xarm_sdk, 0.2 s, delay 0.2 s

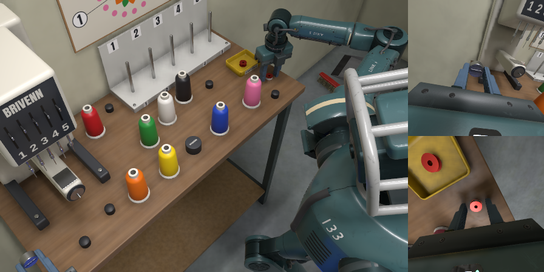R 148 -594 14, 1 0 -100, -90 -44 -1, 42. L 698 93 143, 72 -70 0, -70 -72 1, 31. Base. Camera 345 351 901, 2 -61 -79, -100 -2 0
right.set_servo_cartesian([147.9, -594.1, 13.8, -179.2, -0.2, -63.6])
right.set_gripper_position(322)
left.set_servo_cartesian([698.3, 93.1, 143.2, 74.3, -89.6, 61.5])
left.set_gripper_position(236)
base.move(0.0, 0.0, 0.0)

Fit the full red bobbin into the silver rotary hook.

right.set_servo_cartesian([147.8, -594.6, 14.4, -179.2, -0.2, -63.6])
right.set_gripper_position(168)
left.set_servo_cartesian([698.2, 92.9, 143.1, 77.2, -89.6, 58.5])
left.set_gripper_position(136)
base.move(-0.1, 0.1, 0.0)
